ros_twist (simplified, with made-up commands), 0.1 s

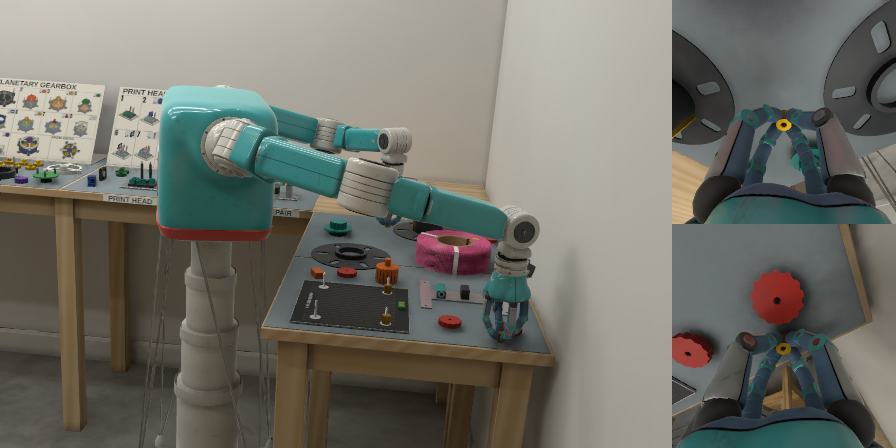R 529 -539 880, 1 0 -100, -8 -100 0, 10, tips 0 -12 123, 11 0 123, 0 11 124, -12 0 123. L 464 77 924, 0 0 -100, -21 -98 0, 9, tips 0 12 122, 12 0 123, 0 -11 123, -10 0 123. Base. Camera -92 -1798 1471, 21 94 -28, 98 -20 6

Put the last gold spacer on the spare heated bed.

right_twist: {linear: {x: 0.000, y: 0.000, z: 0.042}, angular: {x: 0.00, y: 0.00, z: 0.00}}
right_gripper: {position: 0.000}
right_thumb: {thumb_x: 0.000, thumb_y: -0.016, thumb_z: 0.009}
right_index: {index_x: 0.022, index_y: 0.000, index_z: 0.012}
right_middle: {middle_x: 0.000, middle_y: 0.015, middle_z: 0.016}
right_ring: {ring_x: -0.022, ring_y: 0.000, ring_z: 0.014}
left_twist: {linear: {x: 0.000, y: 0.000, z: 0.000}, angular: {x: 0.00, y: 0.00, z: 0.00}}
left_gripper: {position: 0.000}
left_thumb: {thumb_x: 0.000, thumb_y: 0.000, thumb_z: 0.000}
left_index: {index_x: 0.000, index_y: 0.000, index_z: 0.000}
left_middle: {middle_x: 0.000, middle_y: 0.000, middle_z: 0.000}
left_ring: {ring_x: 0.000, ring_y: 0.000, ring_z: 0.000}
cmd_vel: {linear: {x: 0.000, y: 0.000}, angular: {z: 0.00}}
